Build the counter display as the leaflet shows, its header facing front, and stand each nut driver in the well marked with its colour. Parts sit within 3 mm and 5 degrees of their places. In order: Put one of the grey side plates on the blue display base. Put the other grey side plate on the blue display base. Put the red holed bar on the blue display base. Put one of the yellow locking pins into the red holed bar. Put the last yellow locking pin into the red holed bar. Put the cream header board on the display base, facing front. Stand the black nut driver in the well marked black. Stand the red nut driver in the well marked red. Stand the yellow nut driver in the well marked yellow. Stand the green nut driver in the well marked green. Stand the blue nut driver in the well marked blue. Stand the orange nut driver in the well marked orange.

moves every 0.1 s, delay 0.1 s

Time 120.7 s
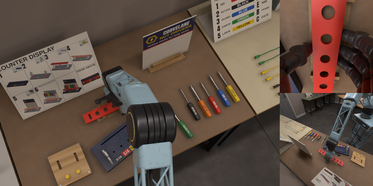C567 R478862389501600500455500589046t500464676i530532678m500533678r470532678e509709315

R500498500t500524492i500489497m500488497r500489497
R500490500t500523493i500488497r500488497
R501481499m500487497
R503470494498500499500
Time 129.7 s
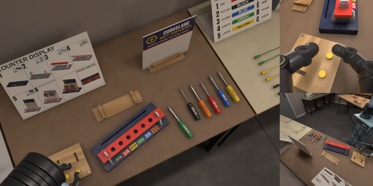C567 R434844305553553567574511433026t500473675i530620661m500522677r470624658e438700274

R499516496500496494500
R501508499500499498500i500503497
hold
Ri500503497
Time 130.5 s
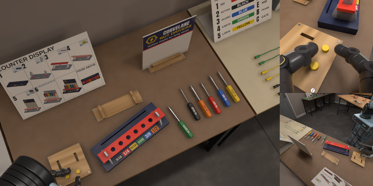C567 R433850303554547570579500439029t500473676i530618663m500525678r470624657e431709275

R510515513i500505496
R508518510
R504516505
R501512502i500502498
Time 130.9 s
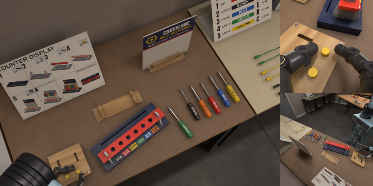C567 R436855307554547570579500439029t500473676i530623659m500525678r470624657e430713278

R500507501
hold
Ri500503497
Rt500499500
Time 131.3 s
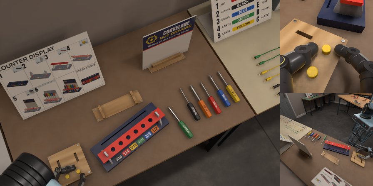C567 R436859307554547570579500439029t500473676i530622659m500525678r470624657e429716278

hold
Rt500503500i500502498m500497500
Rt500504500m500494500
Rt500504500m500496500
Rt500505500m500496500
Rt500505500m500496500
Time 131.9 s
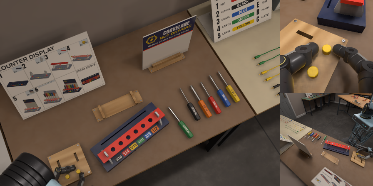C567 R436859308554547570579501439024t500474676i530621660m500521678r470624657e429716278

R502502499t500506500
Rt500506499m500497500
Rt500504498m500497499
Rt500507497i500501499m500492497r500496503
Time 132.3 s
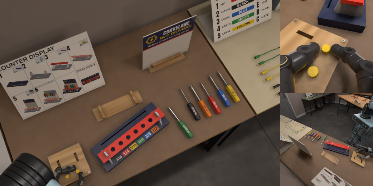C567 R436858308554546571579501439018t500476677i530621660m500518678r470624657e429716278

Rt500511496i500497503m500487495r500493506
Rt500512496i500493505m500484494r500492506
Ri500492506m500486494r500492506
R501497499i500492506m500486494r500492506
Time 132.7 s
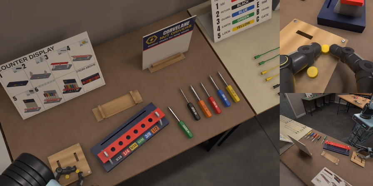C567 R436859308554546570579501439013t500479675i530617663m500515677r470618662e429716278

R501488499t500511496i500492505r500492505
R501480500500502503500t500509497i500492505m500488495r500492505
R501476501500505508500t500505499i500494504m500493498r500492505
R501477502500510515500t500504499i500494503m500495499r500492505
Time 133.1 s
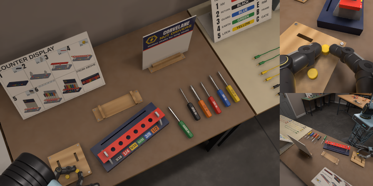C567 R436854307554547570579501438012t500479675i530607670m500515677r470608669e431712277

R501478502501516522500t500505499i500496502m500494498r500492505e538462506
R503479503503522526500m500493497r500493504
R504480504505524526500t500506498i500496502m500491496
R505481505507526523500t500507497m500489495r500497501
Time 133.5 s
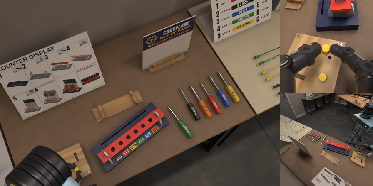C567 R437846308552561560561523424013t500479676i530602673m500516678r470599675e445697279

R506483505508527521500t500508497m500487495
R507486505509528520500t500509496i500497501m500486494r500498500
R508489504510528519500t500510496m500484493
R508490504511529518500i500498501
